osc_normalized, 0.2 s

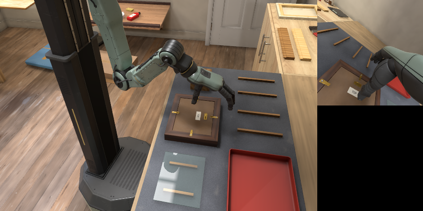R 550 -66 129, 13 2 -99, 98 17 14, 115, tips 19 -13 148, 27 125 149, 5 126 150, -16 126 145. Base. Camera 691 -870 831, -31 68 -67, 92 38 -4

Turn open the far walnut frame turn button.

[0.027, 0.010, -0.016, 0.005, -0.005, 0.000, -1.00, 0.000, 0.000, 0.000, 0.000, 0.000, 0.000, 0.000, 0.000, 0.000, 0.000, 0.000, 0.000, 0.000, 0.000, 0.000]
